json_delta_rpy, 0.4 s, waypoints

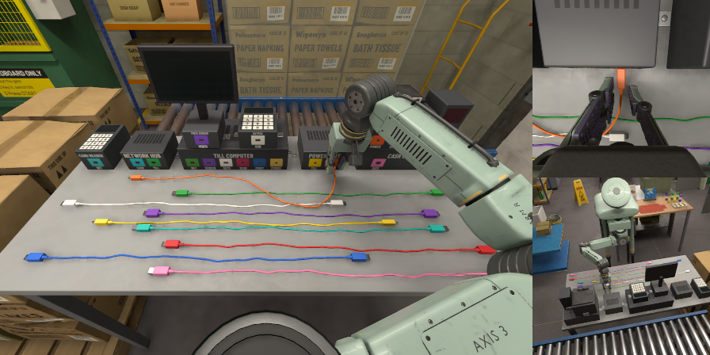R 728 -201 59, 26 0 -96, 0 -100 0, 22. Base. Head 0 45. Camera 238 0 496, 71 0 -71, 0 -100 0

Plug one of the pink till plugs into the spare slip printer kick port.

{"arm": {"position": {"x": -51.6, "y": -19.1, "z": 26.8}, "rotation": {"roll": -0.1, "pitch": -0.2, "yaw": -5.9}, "grip": 0.35}}
